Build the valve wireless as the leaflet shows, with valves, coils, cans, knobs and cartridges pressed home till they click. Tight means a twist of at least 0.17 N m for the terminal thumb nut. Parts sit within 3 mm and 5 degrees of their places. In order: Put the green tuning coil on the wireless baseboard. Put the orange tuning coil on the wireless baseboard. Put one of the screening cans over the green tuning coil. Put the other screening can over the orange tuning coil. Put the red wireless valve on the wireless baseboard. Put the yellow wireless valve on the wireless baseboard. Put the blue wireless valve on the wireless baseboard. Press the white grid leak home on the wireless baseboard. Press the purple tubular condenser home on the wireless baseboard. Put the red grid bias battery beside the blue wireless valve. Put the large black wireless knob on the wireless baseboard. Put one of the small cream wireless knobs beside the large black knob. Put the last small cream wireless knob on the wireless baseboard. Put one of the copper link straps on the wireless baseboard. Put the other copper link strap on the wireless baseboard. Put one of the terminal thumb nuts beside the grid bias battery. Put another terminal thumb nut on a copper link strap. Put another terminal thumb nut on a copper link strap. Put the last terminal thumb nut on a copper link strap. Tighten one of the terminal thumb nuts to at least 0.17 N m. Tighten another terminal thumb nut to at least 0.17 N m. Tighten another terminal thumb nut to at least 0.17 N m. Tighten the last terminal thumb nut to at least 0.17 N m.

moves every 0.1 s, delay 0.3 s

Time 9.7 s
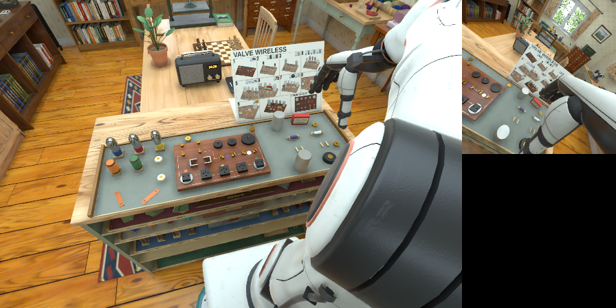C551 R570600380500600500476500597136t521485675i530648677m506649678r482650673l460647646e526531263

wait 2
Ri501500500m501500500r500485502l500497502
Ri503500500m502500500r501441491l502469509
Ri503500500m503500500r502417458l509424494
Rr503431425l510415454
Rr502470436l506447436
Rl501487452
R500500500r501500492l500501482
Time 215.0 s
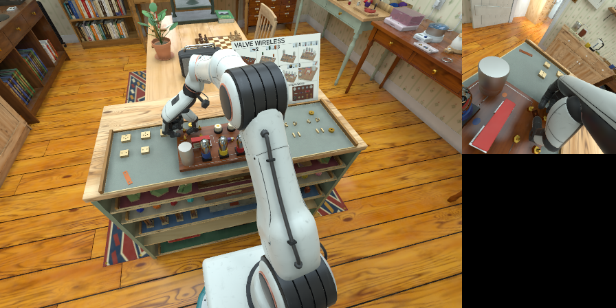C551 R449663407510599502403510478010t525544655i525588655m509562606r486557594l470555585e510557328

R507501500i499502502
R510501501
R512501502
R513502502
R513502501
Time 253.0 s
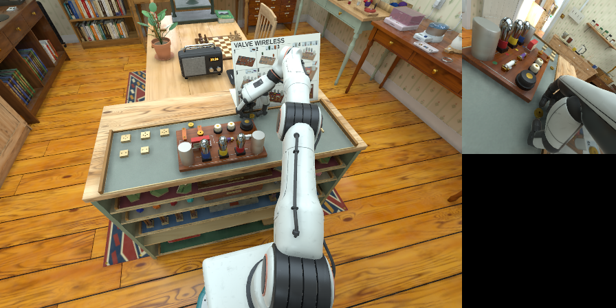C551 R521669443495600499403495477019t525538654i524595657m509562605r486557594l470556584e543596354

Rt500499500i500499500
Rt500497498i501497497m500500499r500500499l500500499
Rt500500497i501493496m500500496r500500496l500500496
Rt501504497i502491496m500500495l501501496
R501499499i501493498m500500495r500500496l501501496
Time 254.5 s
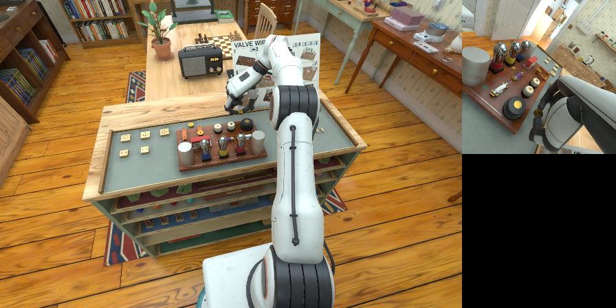C551 R505655433495600499407495463007t524544654i525583657m509562591r486559582l469559573e536580349

R458489474500492501500
R458489474500492501500
R457489474499492501500
R456490474499492500500
R457493474499492500500
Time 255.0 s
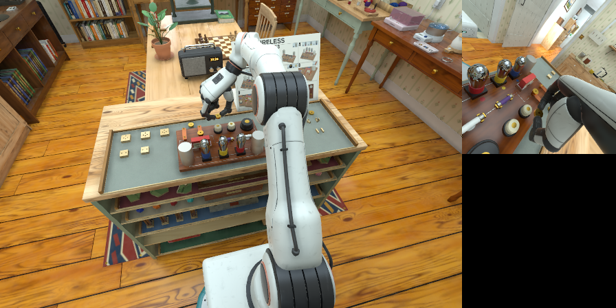C551 R481650419496600498414496449008t524544654i525583657m509564589r485560580l469560572e524567341

R458497475499492501500
R463505478499493501500
R470512481500494501500
R482516488500495501500
R493516495500497501500
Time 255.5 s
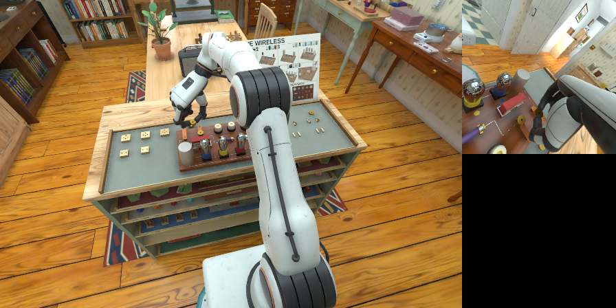C551 R458647405497600497423495437008t524544654i525583657m509564589r485560580l469560572e514562335

R499512498
R501505499
hold
R502500500
hold
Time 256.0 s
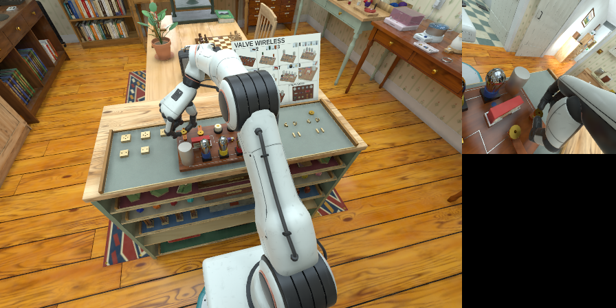C551 R450654400497600497427495432008t524544654i525583657m509564589r485560580l469560572e509564335

R501500499
hold
hold
hold
hold
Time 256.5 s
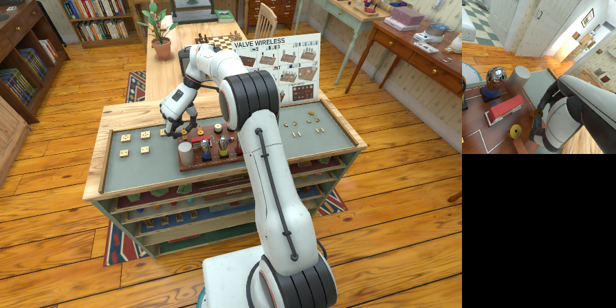C551 R451655400496600497427495432008t524544654i525583657m509564589r485560580l469560572e509564335

hold
R502499500
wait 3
R501501498499499500500
R501502498
hold
R501500499
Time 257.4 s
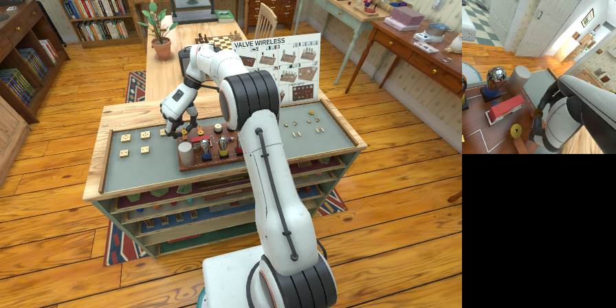C551 R451655401496600497427495432008t524544654i525583657m509564589r485560580l469560572e509564335

hold
hold
R500499499499501501500
R499500498
R500502499500500501500
R501504499
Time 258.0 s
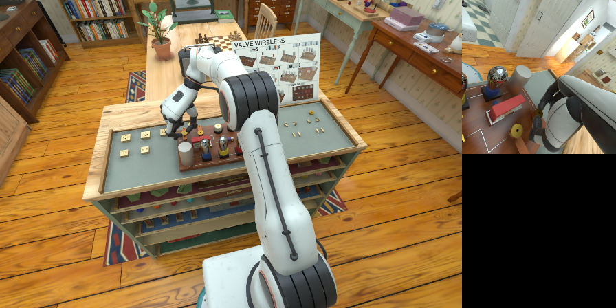C551 R451656400496600496427494432008t524544654i525583657m509564589r485560580l469560572e509565336

R501506499
R501506499
hold
hold
Rt501506499i501493497
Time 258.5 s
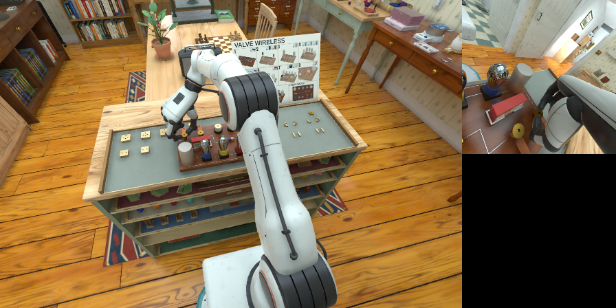C551 R450658400495600495427493432008t524544654i525583657m509564589r485560580l469560572e509566336

Rt500502500i500498499
Rt500499500i500501500
Ri500501500
Rt500498500i500502500
Rt500498500i500502500
Rt500494500i499507500m500499502r500499502l500499502
Rt500494500i499508499m500499508r501496504
Rt500497500m500497510r500498508l501497507
Rt500501501m499499510l502496506
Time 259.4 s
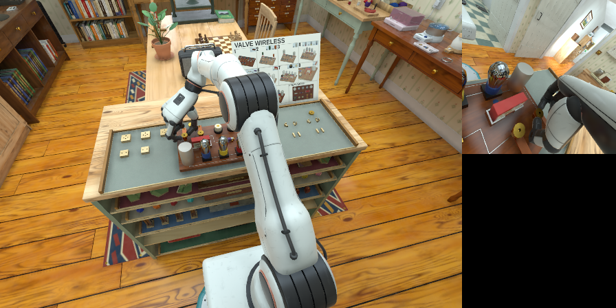C551 R451659400495600495427493432012t524541654i525587657m509564590r485560580l469560572e509566336

R501498499m499500507r500500504l501498507
R501490499t500502500m500501505r500500503l500501504
R503482500500501500500t500499500i500501501m500500503r500500503l500501504
R511478503500504500500t500499500r500500503
R523481506500507500500i500501500r500500503
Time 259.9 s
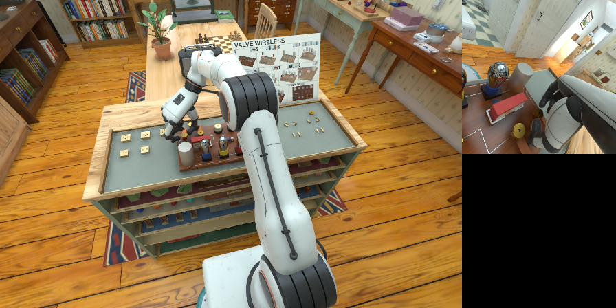C551 R451658400495600495427493432018t524538655i524594656m509562603r486557588l469556581e509566336

R537487510500511500500r500500503l501499501
R547495514500513500500
R552500516499513500500
R552501515500513500500
R552502515500514499500
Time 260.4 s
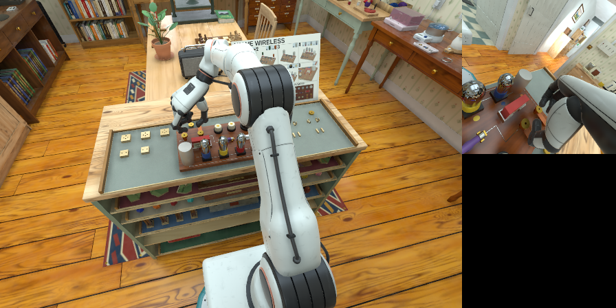C551 R462650404495600496418493442019t524538655i524595656m509562605r486557593l470556584e514560334

R552501515500514499500
R551502515500514499500
R551501515501513499500
R551501515501513499500
R552502516501514499500
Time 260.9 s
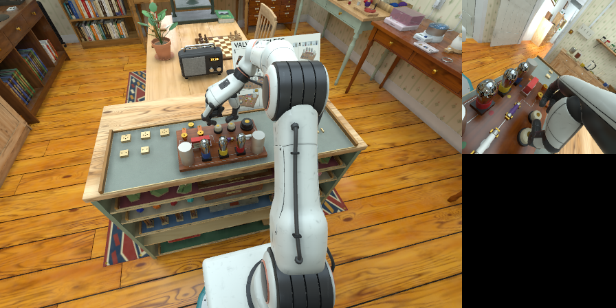C551 R491651413493600496406492466019t524538655i524595656m509562605r486557594l470556585e528558333

R551502516501514499500
R550501515500513499500
R551502515500513499500
R551502515501513499500
R551502515501514499500
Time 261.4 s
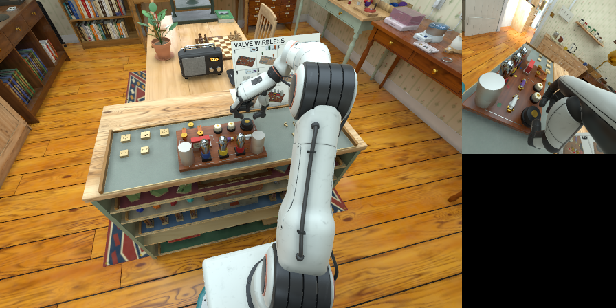C551 R518652423493600498401493492019t524538655i524595656m509562605r486557594l470556585e540559334

R551502516501514499500
R551502516501514499500
R550501515501514498500
R550501515501514498500
R551501516501513499500
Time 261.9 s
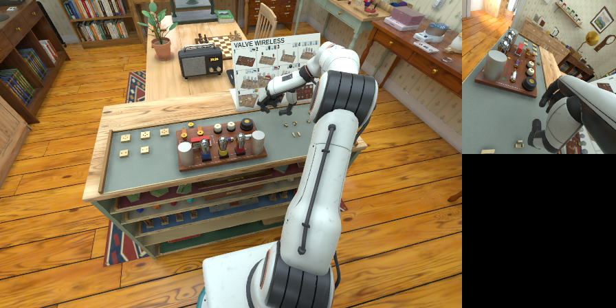C551 R544653431493600500401493515019t524538655i524595656m509562605r486557594l470556585e553565336

R551502516501513499500
R550502516501514499500
R548502516502514498500
R545504515502513498500
R533507511501510499500
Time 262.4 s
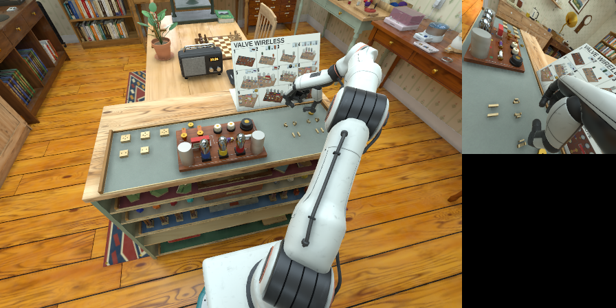C551 R575655441494600501410494543019t524538655i524595656m509562605r486557594l470556585e565576339

R520511507501507499500
R508508504
R501504501
hold
hold
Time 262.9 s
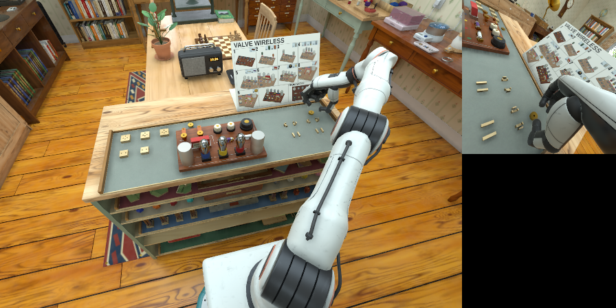C551 R593659448495600502420495559019t524538655i524595656m509562605r486557594l470556585e574591341

R499499499
hold
hold
hold
hold
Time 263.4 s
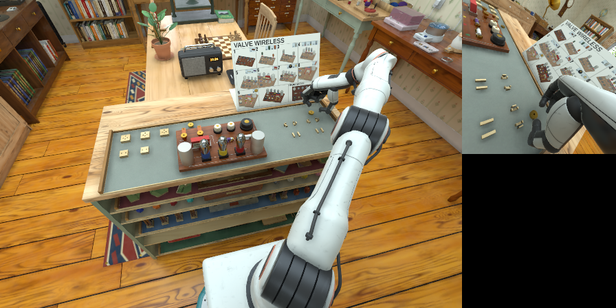C551 R593660448496600503419495559019t524538655i524595656m509562605r486557594l470556585e574590341

R499499499
R498499499
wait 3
R498504500
R496509501
R496514502
R497514502
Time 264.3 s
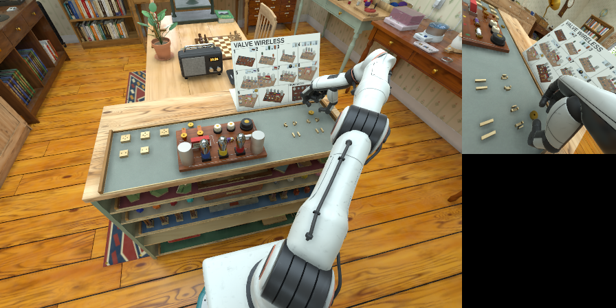C551 R593660448496600503419495559019t524538655i524595656m509562605r486557594l470556585e574590341

R498513501
R498511500
R499506499
hold
hold
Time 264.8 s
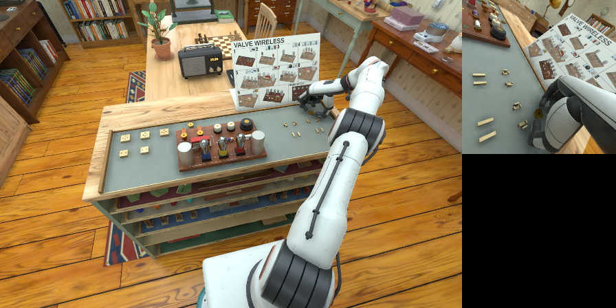C551 R592668449496600503419495559019t524538655i524595656m509562605r486557594l470556585e574593342

Rt500503500i500497500
Rt500508500i500492500
R499501499t500512500i501488500
Ri501489500
Rt500499501i500499500
Rt501497499i501498498m500500499r500500499l500500499
Rt501501497i501495496m500500496r500500496l501500496
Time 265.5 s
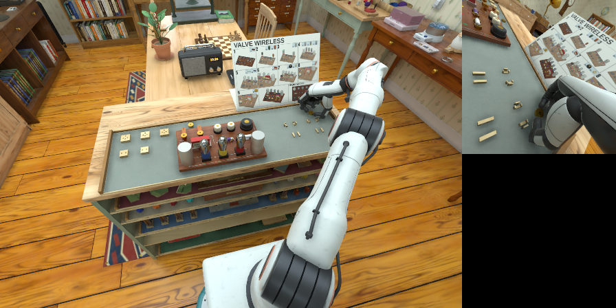C551 R592669450496600503419495559009t524545654i525588657m509561605r486557594l470556585e574593343

Rt501504497i501492496m500500495
R499499498i501494497m500500495r500500496l501501496
R496491498t501507499i501492498m500500495r500500496l501501496
R491483497t502507499m500500496r500500496
R477479493t502508498m500500496r500501496l500501497
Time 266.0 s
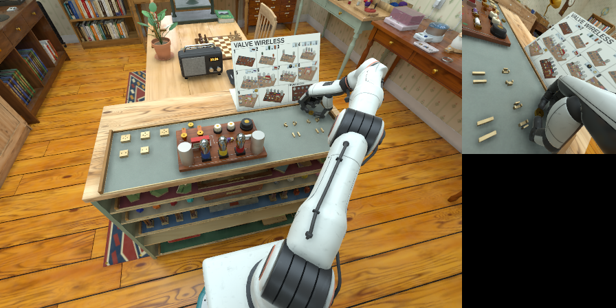C551 R592669450496600503419495559007t524545653i525585655m509562601r486557590l470556581e574593343

R463481489t502509497i502492497m500500496r500501496l500501497
R452484487i501491497m500500496r500501496l500501497
R449488486m500501496r499501496l500501497
R447490486
R447490485m500502498r499502498l500501498
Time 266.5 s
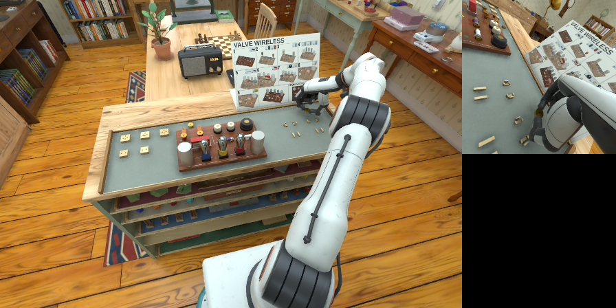C551 R582662447496600503419495559007t524545654i525584656m509562594r486557584l470557576e568579339

R447490485
R446490486500501501500
R446490486m500500499r500502499
R447490485
R447490485
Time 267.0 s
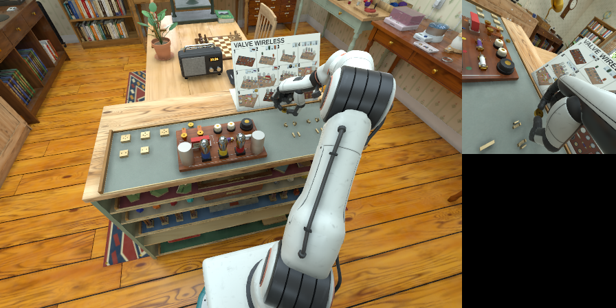C551 R554657439496600503420495559007t524545654i525584657m509564590r486559580l469559572e554558330

R447491486
R447491486
R447490486
R448490486
R447491486
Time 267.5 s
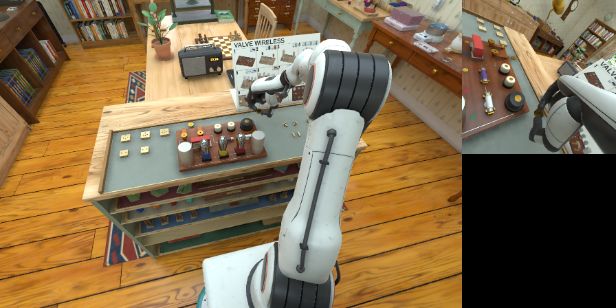C551 R525652432496600503420495560007t524545654i525584657m509564589r486561579l469559572e541547320

R447491486
R448491486
R447493485
R448496486
R453503487
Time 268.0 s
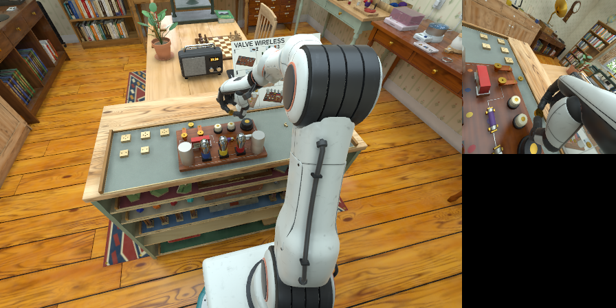C551 R496648424496600503420495560007t524545654i525584657m509564589r486561579l469559572e531542312

R460510489
R473516492
R487519495
R497515498
R500507500
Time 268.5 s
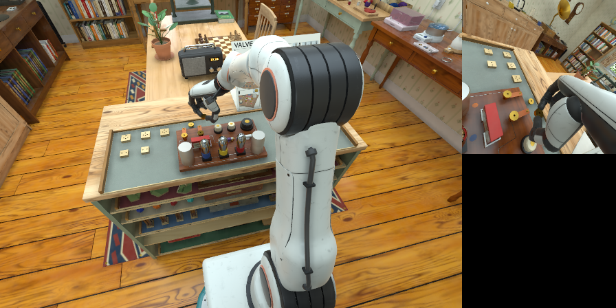C551 R469648417497600503420496560007t524545654i525584657m509564589r486561579l469559572e523540309

hold
R501500499
hold
R501500499500501500500
hold
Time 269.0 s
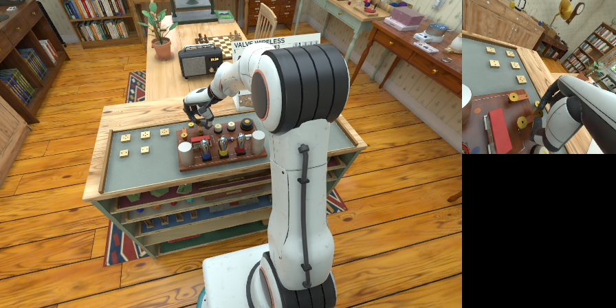C551 R465655416496600503420495560007t524545654i525584657m509564589r486561579l469559572e521542311

hold
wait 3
R502499500
R503499500
hold
hold
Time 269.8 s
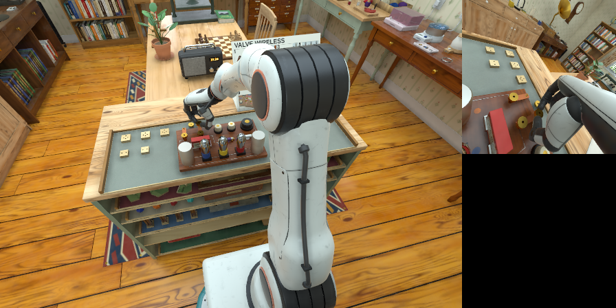C551 R465655416496600503421495561007t524545654i525584657m509564589r486561579l469559572e521542311

R500501500
R499502501501500500500
R500501501
hold
hold
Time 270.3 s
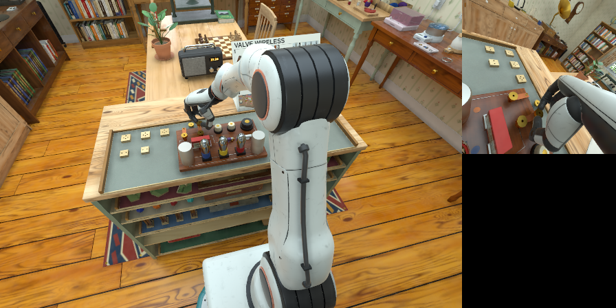C551 R465656416496600503421495561007t524545654i525584657m509564589r486561579l469559572e521542311

hold
R500498499500500502500
R500498499501500503500
R500501499501500503500t502509498i502491495
R500505499
R501506499
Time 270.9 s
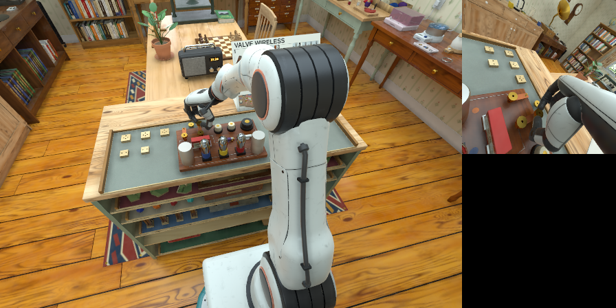C551 R465656416494600504421493561007t524545654i525584657m509564589r486561579l469559572e521542311

R501505499
R501502500500500500500
hold
hold
Rt500504499i500495498
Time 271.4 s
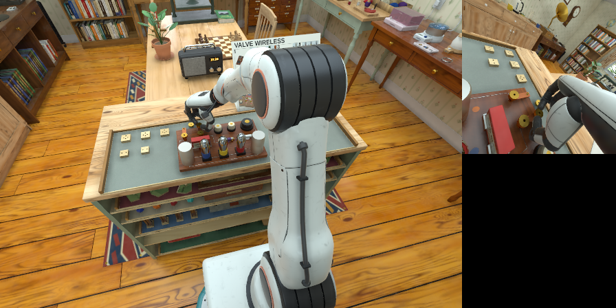C551 R465659416493600504421492560007t525545654i526584657m509564589r486561579l469559572e521542312

Rt499500500i500499500
Rt500499500i500501500
R501500499t500498500i500502500
Rt501498500
Rt500497500i500502500
Rt499494500i499508499m500499506r500498505l501498504
Rt499497500m500499508l500498505
Ri499505500m500499508r500496506l501498508
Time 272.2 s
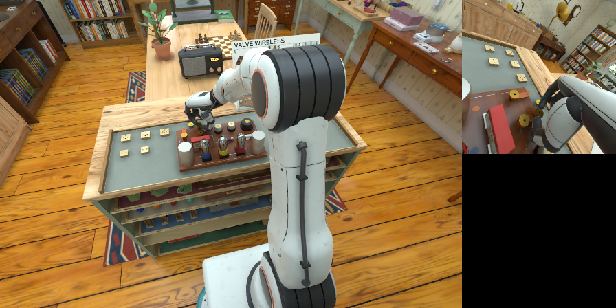C551 R465659417493600504421492560011t525543654i525587657m509564589r486561579l469559572e521543313

Rm500500509r500498507l501499506
R500494499m500500508r500499506l500500504
R500486499m500500506r500501505l500500502
R498482502500495500500r500500503l500500502
R494484507500485499500r500500503
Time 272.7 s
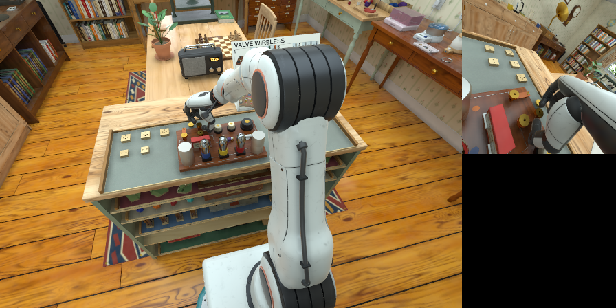C551 R465659416493600504421492560018t524539654i524594657m509562599r486557587l469556580e521543312

R489491512499477498500t500499500i500501500m500500501l501500502
R485498517499473499500l501499501
R484506518499471499500l501499501
R486513516500472499500
R490515511500476500500
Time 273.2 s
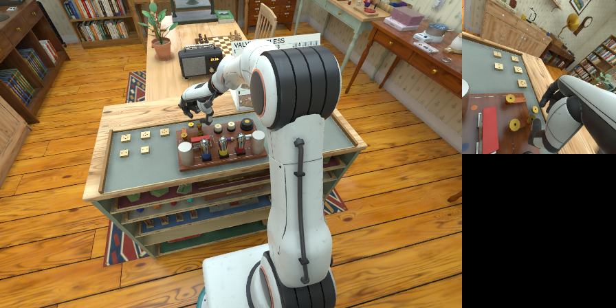C551 R462652420494600503410493543018t524539654i524595657m509562605r486557594l469556584e521545317

R495513505499482500500
R499510501499489500500
R500506500500496501500
hold
R501501499
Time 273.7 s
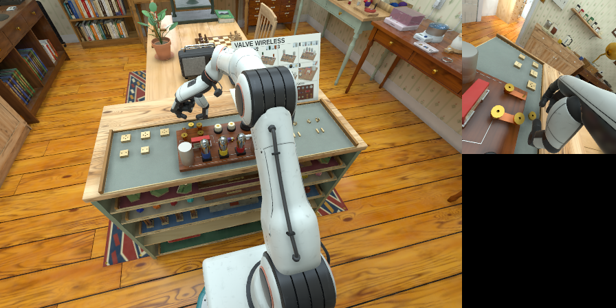C551 R456658426495600500400495497019t524538654i524596657m509562605r486557594l470555584e516563336

hold
hold
hold
R499504500
R497510500
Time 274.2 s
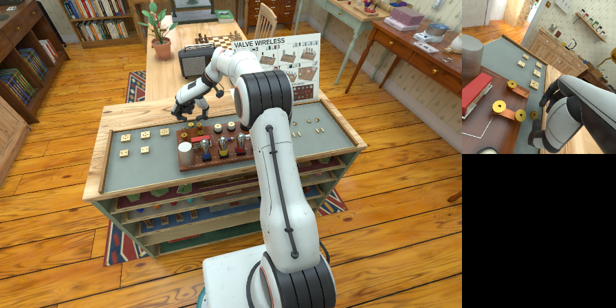C551 R455660426495600500400495494019t524538654i524596657m509562605r486557594l470555584e516566338

R496514500
R497514500
R499514499
R501512499t500503500i500497500
R501506499t500509500i501491500
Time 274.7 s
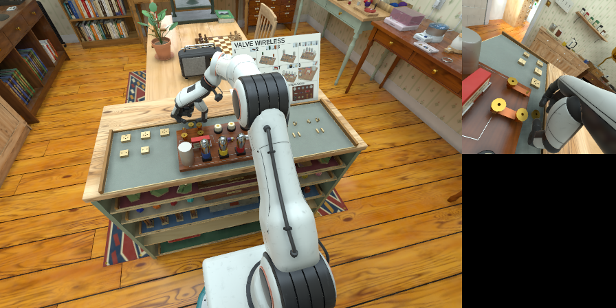C551 R454665427495600499400495494019t524538654i524596657m509562605r486557594l470555584e515567339

Rt500511501i501488500
Rt500509501i501489500
Rt500495500i500500499
Rt501498498i501497497m500500498r500500498l500500499
Rt501502497i501494496m500499495r500500496l501500496
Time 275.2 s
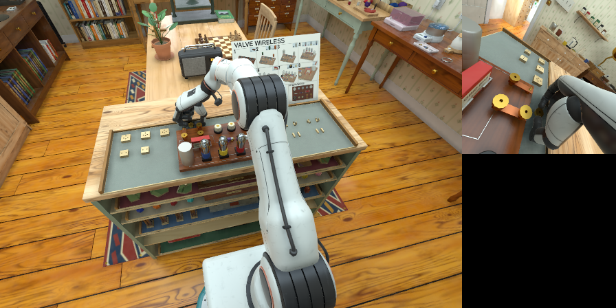C551 R453668427495600500400495494008t524546655i525588657m509562605r486557594l470555585e514569341

Rt501505498i501493497r500500496
R502499499500499500500m500500495r500500496l501501496
R501493498500496500500t501508499i501492498m500500495r500500496l501501496
R500486496500492500500r500500496
R497477491500485500500t501508498m500500496r500501496l500501497
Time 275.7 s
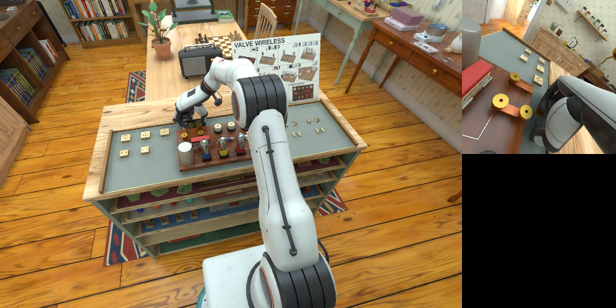C551 R454669427495600500400495493008t524544653i525586655m509561601r486557590l470556581e514569341

R495472485500478500500t501508497i502491496m500500496r500501496l500501497
R493471480499473500500
R492472477499472499500m500501496r499501496l500501497
R491479477498476499500
R493487480498481499500
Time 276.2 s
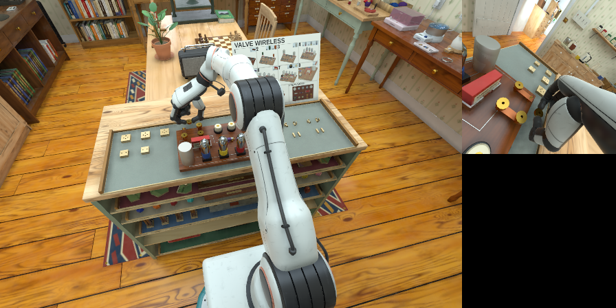C551 R452659422495600500406495466007t525545654i525585656m509561593r486557584l470557575e513571341

R496499486498485499500m500502498r500502499l500501499
R498507493498490499500
R499509497498495499500
R500504498r499502499
R501501498
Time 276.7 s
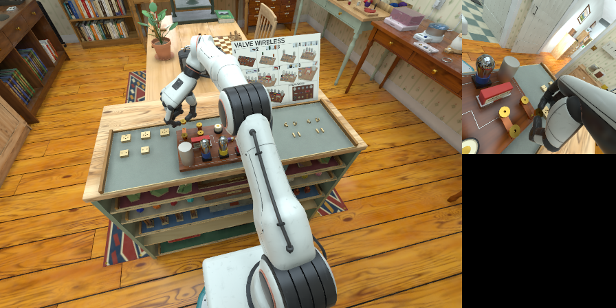C551 R449652413496600498425495434008t525545654i526585656m509564589r486559580l469559573e508575343

hold
R501500499
hold
hold
R501499499
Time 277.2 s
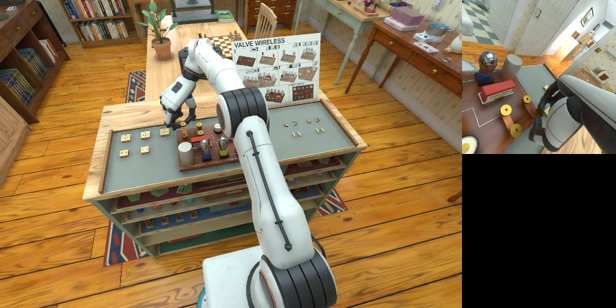C551 R448655412497600496427495432008t525545654i526585656m509564589r485561580l469559572e506579344

hold
hold
R501501498501500501500
R501503498502500502500
R501501498502500502500
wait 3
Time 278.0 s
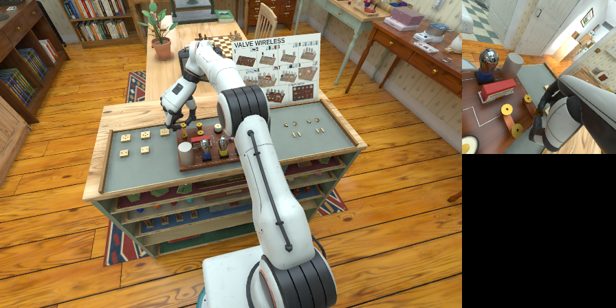C551 R448656412495600498427495432008t525545654i526585656m509564589r485561580l469559572e507577343

hold
R500499499501500501500
R500501499
R501504499
R501506499
R501505499
R501502499
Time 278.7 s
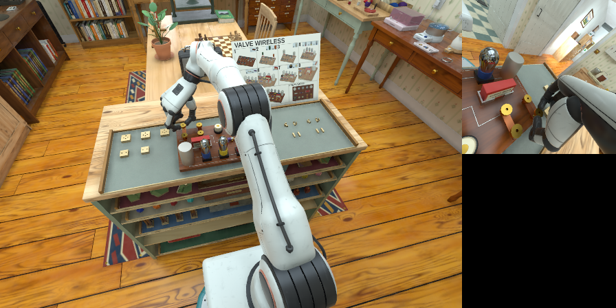C551 R448656412494600499427495432008t525545654i526585656m509564589r485561580l469559572e507576343

R501500500
hold
hold
R501500499t500506498i501493497
Rt500502499i500498499
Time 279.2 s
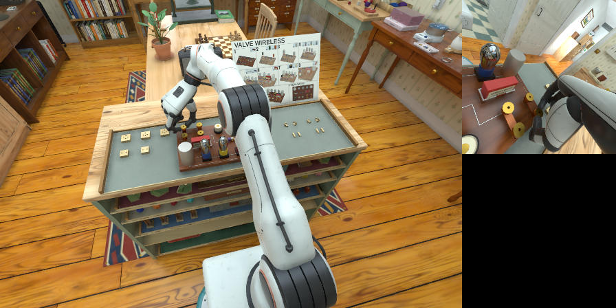C551 R448659412494600499427495432008t525545654i526585656m509564589r485561580l469559572e507576343

Rt500499500i500501500
Rt500499500i500501500
Rt500498500i500502500
Rt500498500i500502500
Rt499494501i499507500m500499503r500499502l500499502
Rt499495501m500499508l500500504
Rt500498500m500499508r500497508l500499505
Rt500501500m500500509r500498506l501497508
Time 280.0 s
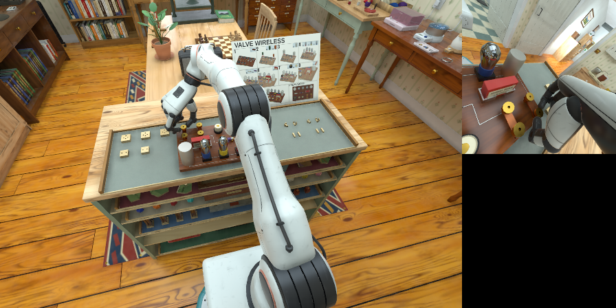C551 R448659412494600499427495432013t525542654i525588657m509564589r485561580l469559572e507576343

R501498499m500499508
R501494499m500499507r500500503l501499503
R501490499r500500503l501500503
R501488499r500500503
R501489499r500500503
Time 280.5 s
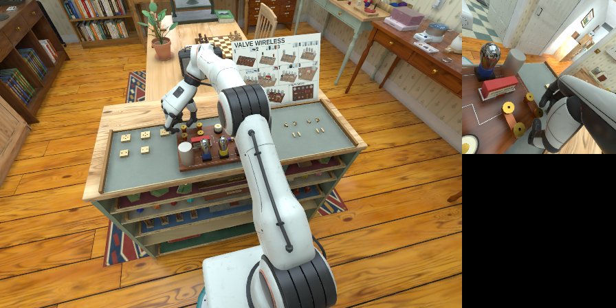C551 R448659412494600499427495432018t524539655i524594657m509562603r486558588l469556582e507576343

Rr500500503
R501498499
Rr500499502
hold
hold
